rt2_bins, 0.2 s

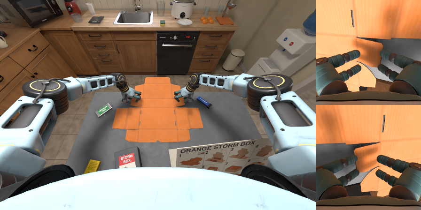R 561 -164 36, 0 26 -96, 0 96 26, 36, tips 19 -28 112, 19 23 110, -19 23 110, -19 -28 113. L 560 167 35, 0 -26 -96, 0 96 -26, 36, tips 19 29 113, 19 -23 110, -19 -23 110, -19 29 113. Base. Head 0 57. Camera 124 0 662, 54 0 -84, 0 -100 0

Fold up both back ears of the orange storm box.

0 128 141 145 144 128 128 184 128 126 130 128 130 130 128 130 130 128 125 130 128 116 144 110 128 128 188 128 130 129 128 124 129 128 124 129 128 131 130 128 128 128 128 128
